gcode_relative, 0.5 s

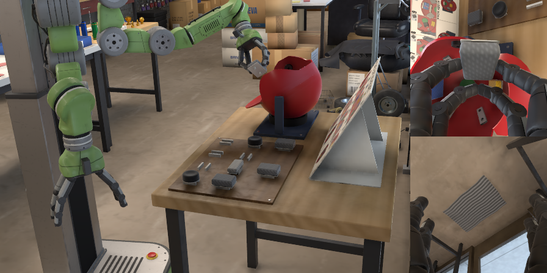R 260 -549 96, 0 0 -100, 78 63 0, 126, tips 18 -74 147, 18 74 147, -18 74 147, -18 -74 147. L 571 273 211, 38 -55 -74, -82 16 -54, 37, tips 18 27 146, 18 -26 146, -18 -5 142, -18 5 142. Base. Camera 730 -1446 629, -20 91 -36, 98 19 -6

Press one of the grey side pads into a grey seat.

T2 G91 G1 X77.0 Y2.3 Z-54.0 A-11.7 B5.7 C14.9 S22.2
